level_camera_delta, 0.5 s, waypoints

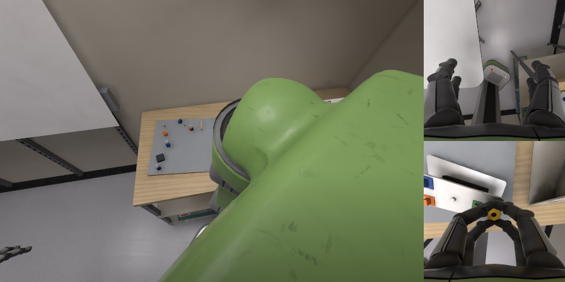R 301 660 454, 0 100 0, 100 0 5, 0, tips 19 -6 146, 18 5 146, -18 5 146, -18 -7 145. L -581 577 -70, 0 100 0, 5 0 100, 126, tips 18 74 147, 18 -74 147, -18 -74 147, -18 74 147. Base. Head -56 55. Camera 779, 0 82 57, 100 0 0

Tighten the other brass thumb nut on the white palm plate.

R500500500500496500508t499492501i500509501m500509501r500493501 L500500500 B500500500
